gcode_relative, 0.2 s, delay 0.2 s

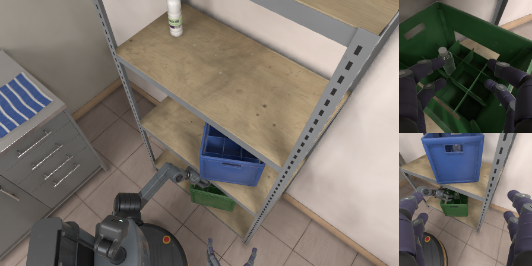R 495 -48 905, 30 84 -46, 94 -34 -1, 151, tips 22 -87 176, 22 87 176, -22 87 176, -22 -87 176. L 491 493 399, 73 18 -66, 22 -97 -2, 77, tips 22 48 176, 22 -48 176, -22 -48 176, -22 49 176. Camera 364 -232 2132, 6 51 -86, 99 -14 -2

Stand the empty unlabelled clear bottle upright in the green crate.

T2 G91 G1 X-38.5 Y-5.3 Z12.0 A-0.7 B1.7 C-3.8 S77.5
